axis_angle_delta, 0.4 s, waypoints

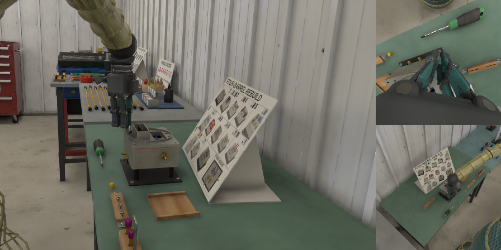R 566 -172 132, 0 -1 -100, 59 81 -1, 8. Base. Camera 446 -1247 413, 29 92 -26, 96 -28 6

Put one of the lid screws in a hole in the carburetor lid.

position: 0.2 0.1 -0.4; rotation: 0.48 0.88 0.02 0.3; gripper: 0.0
base: 0.0 0.0 0.0
